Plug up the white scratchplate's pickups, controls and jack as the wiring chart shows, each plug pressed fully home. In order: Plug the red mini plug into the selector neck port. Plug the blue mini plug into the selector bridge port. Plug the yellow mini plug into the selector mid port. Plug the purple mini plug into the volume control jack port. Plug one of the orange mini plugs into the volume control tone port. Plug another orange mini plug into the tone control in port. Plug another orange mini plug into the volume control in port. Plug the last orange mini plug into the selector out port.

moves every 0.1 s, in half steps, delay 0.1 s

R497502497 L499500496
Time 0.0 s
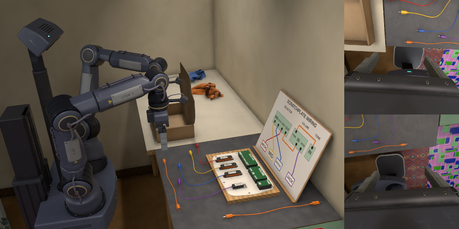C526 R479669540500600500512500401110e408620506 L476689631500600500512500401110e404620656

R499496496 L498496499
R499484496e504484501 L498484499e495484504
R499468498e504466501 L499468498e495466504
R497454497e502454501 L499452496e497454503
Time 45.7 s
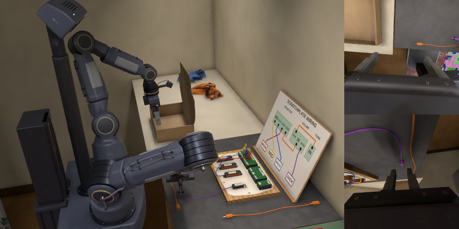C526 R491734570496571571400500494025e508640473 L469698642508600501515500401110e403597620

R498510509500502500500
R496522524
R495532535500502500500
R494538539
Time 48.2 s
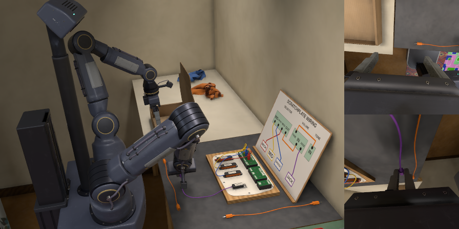C526 R492730576491580560401500485012e499622493 L469698642508600501515500401110e403597620

R541440468455468488500
R555450472454466486500
R568464477453466482500
R583480483454466477500
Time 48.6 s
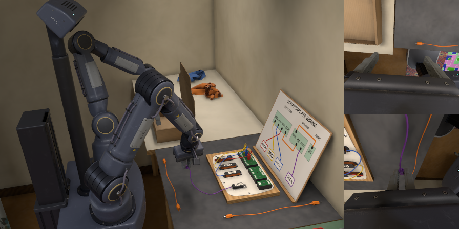C526 R500718570488594533407501464012e478604508 L469698642508600501515500401110e403597620

R593492491456466475500
R601504497458466474500
R611512502458464470500
R611518504464466468500
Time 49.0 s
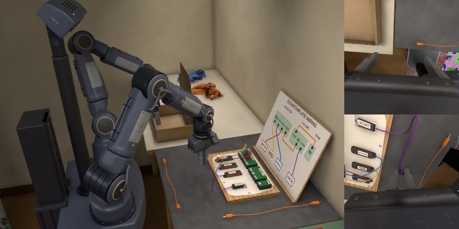C526 R518715568499600501418500443012e475608524 L469698642508600501515500401110e403597620

R614520506465464464500
R613520504467464464500
R611518504468464461500
R610518500472466460500
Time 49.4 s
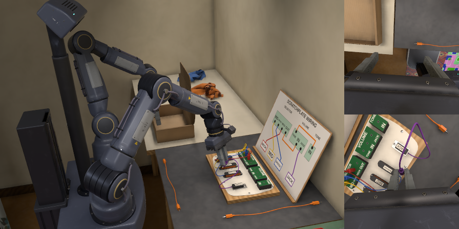C526 R541718569524595479434500425012e478618539 L469698642508600501515500401110e403597620

R610520498474466459500
R597522492480470464500
R585524485485472467500
R563522480489478474500
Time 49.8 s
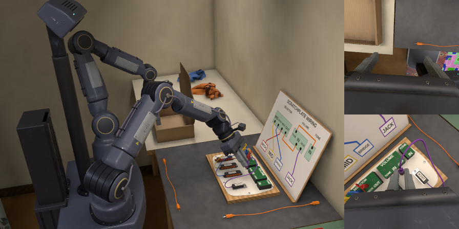C526 R562721569552580472453500412012e478629550 L469698642508600501515500401110e403597620

R543518484493484481500
R526512489495492489500
hold
hold
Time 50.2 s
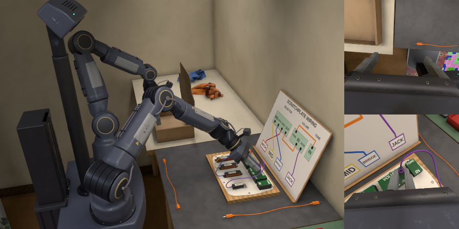C526 R572725566566570474463500407012e478635555 L469698642508600501515500401110e403597620

hold
R499502498
hold
hold
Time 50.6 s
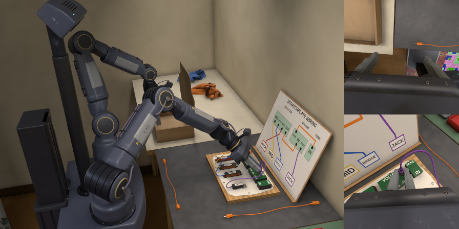C526 R573725565566570474463500407012e478636555 L469698642508600501515500401110e403597620

R500508500
R500512500502498499500
R500514500
R499510498
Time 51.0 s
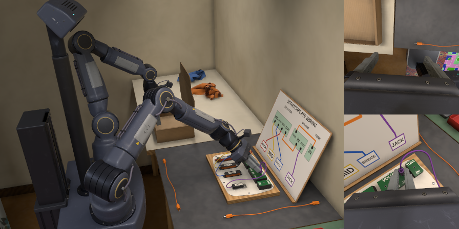C526 R573726566567570474464500407012e478637555 L469698642508600501515500401110e403597620

R499512498
R499512498
R498512499501500502500
R498512499
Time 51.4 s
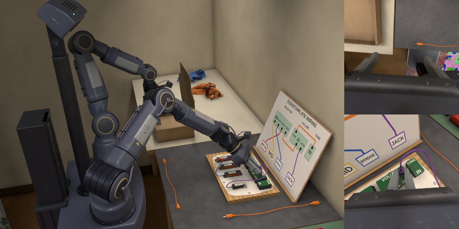C526 R573728566567570475464501407012e479638556 L469698642508600501515500401110e403597620

hold
hold
hold
R498510499
R498516499501500502500
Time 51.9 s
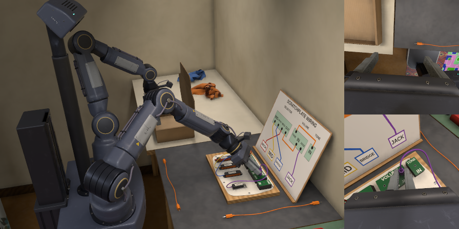C526 R573729566567570475464501407012e479638556 L469698642508600501515500401110e403597620

R498520499501500504500
R496520499
R496522499
R496524499501500504500
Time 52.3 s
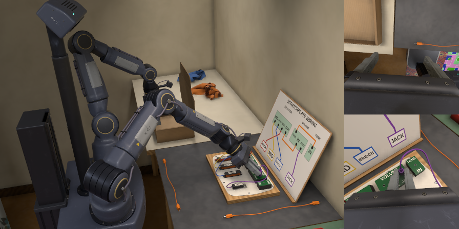C526 R573730566566570475464500407012e479639556 L469698642509600501515500401110e403597620

hold
R496516499
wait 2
R498512499
R499508498501500502500
R499502498500500500500
R501500498499500498500e501498498
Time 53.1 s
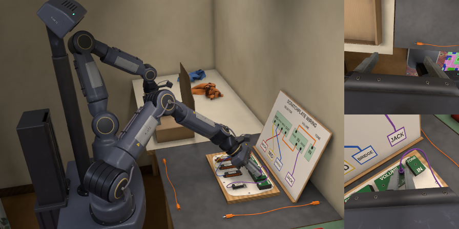C526 R573731566566570475464500407012e479640557 L469698642508600501515500401110e403597620

hold
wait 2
R501498498
hold
hold
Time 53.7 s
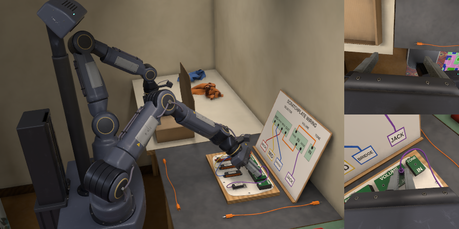C526 R573731566566570475464500407012e479640556 L469698642508600501515500401110e402597620

R501498498499500498510
R501498498499500498506
hold
hold
R492494502
